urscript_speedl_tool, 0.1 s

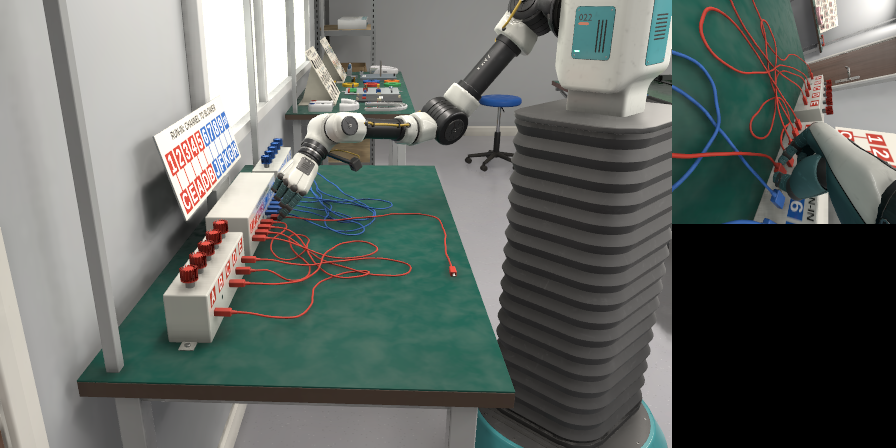R -128 458 1303, -54 84 3, -7 -1 -100, 3, tips 14 36 124, 16 61 126, 7 45 63, -11 43 56, -22 42 51. Base. Camera 507, 0 35 94, 100 1 0

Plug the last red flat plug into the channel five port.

speedl(in_tool([-0.013, -0.006, 0.003, -0.05, -0.01, 0.09]), a=5)
rq_move(255)
set_thumb([0.000, 0.000, 0.000])
set_index([0.000, 0.000, 0.000])
set_middle([0.000, 0.000, 0.000])
set_ring([0.000, 0.000, 0.000])
set_little([0.000, 0.000, 0.000])
set_base([0.000, 0.000, 0.00])
